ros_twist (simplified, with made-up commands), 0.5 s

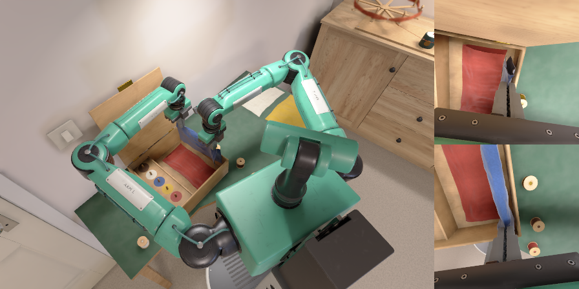R 425 21 188, 0 -2 -100, 35 -94 2, 2. L 600 85 183, 1 -2 -100, 35 -94 2, 2. Base. Camera -95 275 1019, 51 -27 -82, -49 -87 -2

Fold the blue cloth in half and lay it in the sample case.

right_twist: {linear: {x: 0.004, y: -0.010, z: -0.063}, angular: {x: -0.07, y: -0.03, z: -0.01}}
right_gripper: {position: 0.000}
left_twist: {linear: {x: 0.001, y: -0.003, z: -0.068}, angular: {x: -0.08, y: -0.03, z: 0.00}}
left_gripper: {position: 0.000}
cmd_vel: {linear: {x: 0.000, y: 0.000}, angular: {z: 0.000}}
